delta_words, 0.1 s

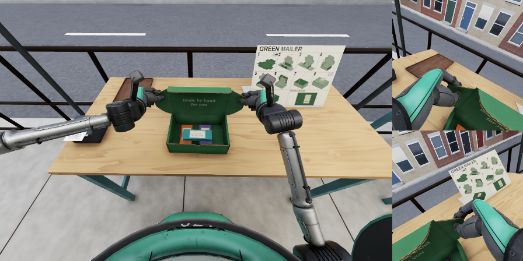R 170 356 413, -56 57 60, 73 -1 69, 0, tips 12 44 122, 24 54 125, 7 59 126, -10 40 62, -21 39 56. L -132 355 426, 61 57 55, 67 0 -74, 0, tips 12 -48 121, 25 -55 126, 6 -64 124, -10 -40 63, -21 -40 57. Base. Head 0 49. Camera 553, 0 80 60, 100 0 0

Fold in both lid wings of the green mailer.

R left 19 down 1 near 8 cw 9t506515494i498490496m499486493r500500497l500500499 L right 20 down 1 near 9 ccw 8t505487494i496516494m500507497r500500498l500500498 B500500500
